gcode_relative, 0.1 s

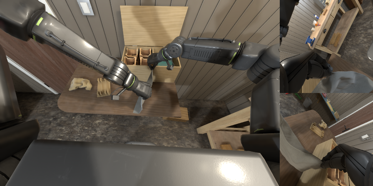R 572 -51 207, 27 -6 -96, 21 98 0, 0, tips 16 36 106, 21 41 105, 6 39 106, -8 36 47, -18 35 43. L 360 -7 207, 27 -6 -96, 24 97 1, 0, tips 11 -35 105, 22 -39 105, 4 -43 107, -9 -36 47, -18 -35 43. Base. Head 3 57. Camera 124 3 614, 54 3 -84, 5 -100 0

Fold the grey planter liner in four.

T2 G91 G1 X0.0 Y0.0 Z0.0 A0.0 B0.0 C0.0 S0.1
